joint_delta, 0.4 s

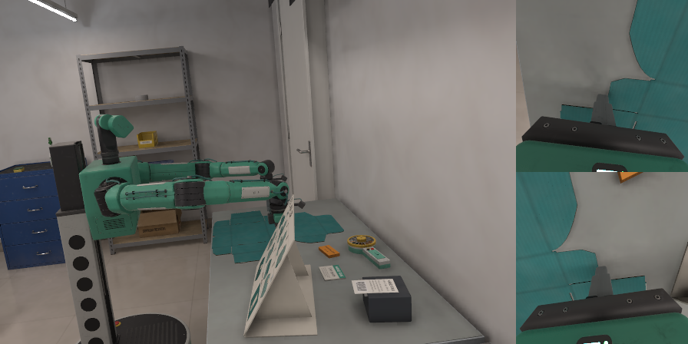R joints 100 45 -111 76 101 -78 35, 699 -367 35, 1 1 -100, -12 -99 -1, 0. L joints 83 12 -79 56 79 -94 36, 752 77 34, 0 0 -100, -12 -99 1, 0. Torso joints 487. Base. Camera 347 -1884 647, 18 96 -21, 98 -20 -9

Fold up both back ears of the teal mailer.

R500500500499500500500500 L499499500496500499497501 B500500500
